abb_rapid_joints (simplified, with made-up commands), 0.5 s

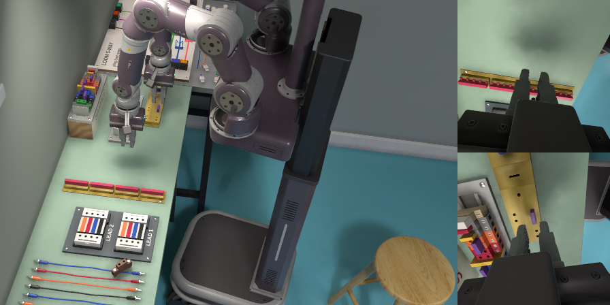R joints -16 55 12 113 1 0 93, 376 -98 75, 0 0 -100, -98 -22 0, 19. L joints -4 25 47 98 1 10 -75, 372 169 122, 0 0 -100, -98 -21 0, 15. Torso joints 804. Base. Camera -127 1296 1378, 12 -69 -72, -95 -28 11
T_ROB_R: MoveAbsJ [-16.1,54.8,11.9,112.9,0.7,0.1,92.8], v10, fine, tool0;
T_ROB_R: g_MoveTo 19.0;
T_ROB_L: MoveAbsJ [-3.6,24.8,47.3,97.7,0.6,10.1,-74.9], v10, fine, tool0;
T_ROB_L: g_MoveTo 15.5;
Set_torso [803.5];
Set_base [0.0,0.0,0.0];

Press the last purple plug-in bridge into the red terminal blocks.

T_ROB_R: MoveAbsJ [-16.0,59.4,12.8,109.2,0.9,-1.8,92.5], v60, fine, tool0;
Set_base [0.2,0.1,0.0];
